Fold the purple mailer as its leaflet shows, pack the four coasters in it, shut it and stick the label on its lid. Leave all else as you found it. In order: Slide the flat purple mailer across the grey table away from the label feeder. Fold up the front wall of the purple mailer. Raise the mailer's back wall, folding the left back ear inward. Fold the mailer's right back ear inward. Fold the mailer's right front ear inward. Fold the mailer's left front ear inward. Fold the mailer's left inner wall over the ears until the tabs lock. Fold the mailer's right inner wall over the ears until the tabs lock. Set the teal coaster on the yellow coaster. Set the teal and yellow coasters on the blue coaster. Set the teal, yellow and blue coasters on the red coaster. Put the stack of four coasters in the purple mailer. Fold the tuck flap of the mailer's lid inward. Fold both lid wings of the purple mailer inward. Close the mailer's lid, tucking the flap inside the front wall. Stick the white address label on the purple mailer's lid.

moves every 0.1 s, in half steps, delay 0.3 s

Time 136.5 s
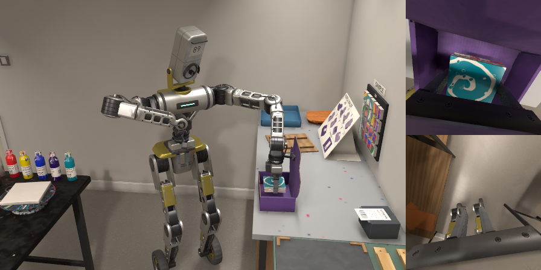C523 R471698619500600500409500459026e403620610 L576730614500600500489500401095e583652681

L500508500
L501504503500500500511
L501502503
hold
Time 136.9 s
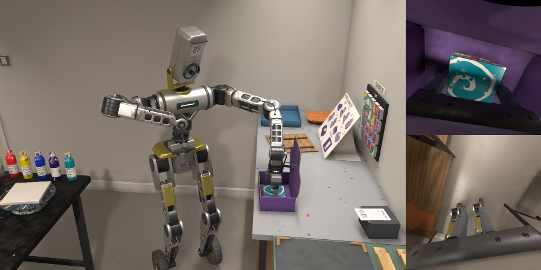C523 R471698619500600500409500459026e403620610 L576738614500600500489500401095e582656680

hold
L500494500
L500464500
L500430500
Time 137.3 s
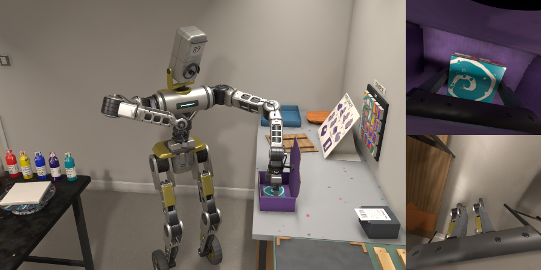C523 R471698619500600500409500459026e403620610 L576738614500600500488500401106e582656681

L495404501
Re500502500 L486396503500504500460e512446514
L477412507500516500460e508450514
L469434517502528501460
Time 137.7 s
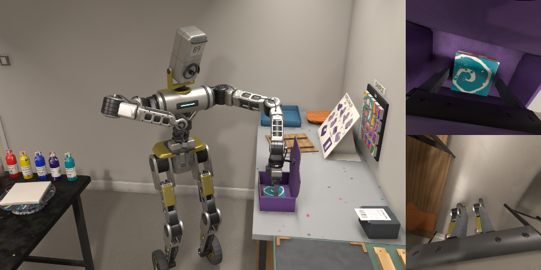C523 R471698619500600500409500459026e403620610 L576725614500600500488500401106e584649683

L455446529502534501460
L440450541500536500500
L423456554500538500500
L410462565500538500500
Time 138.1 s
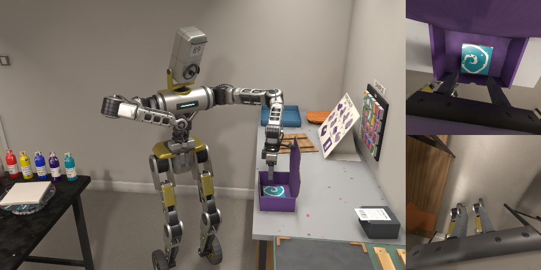C523 R471698619500600500409500459026e403621610 L568708618500600500470500404033e586641687

L397470579502536501500e506478517
L391478586502534501500e499476506
L399488580502530501500
L418496563502522501500
